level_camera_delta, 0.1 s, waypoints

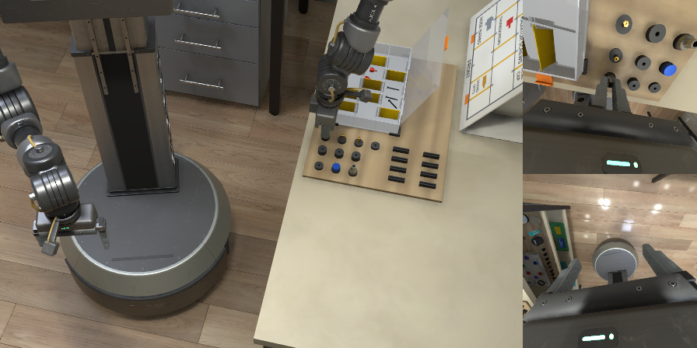R -375 1398 795, 0 100 0, -100 0 -8, 110. L 168 1516 1188, 0 100 0, -22 0 -98, 10. Base. Camera 1554, 0 82 57, 100 -1 0

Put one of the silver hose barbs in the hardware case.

R500500500 L500485500500500500490 B500500500
